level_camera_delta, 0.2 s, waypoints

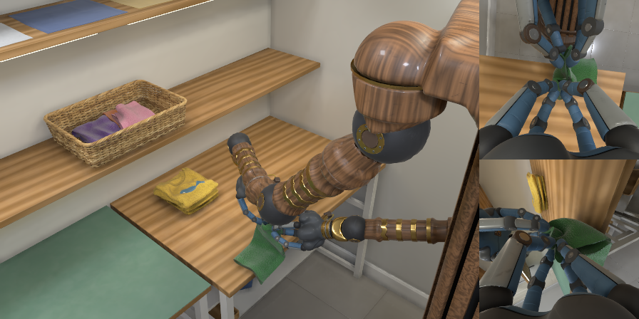R 101 1083 1185, -80 41 43, -17 54 -82, 15, tips 0 -24 176, 9 -3 183, -8 11 179, -12 -4 178. L 56 1071 1241, 28 92 -27, 11 -31 -95, 4, tips 0 12 179, 11 -4 178, 0 -11 180, -15 1 180. Base. Camera 1196, -2 55 83, 100 3 0

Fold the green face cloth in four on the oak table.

R492500492512492493485t500506496i470503482m508478486r520504488 L492499491504513496496t500468477i459504465m500545461r544499463 B500500500
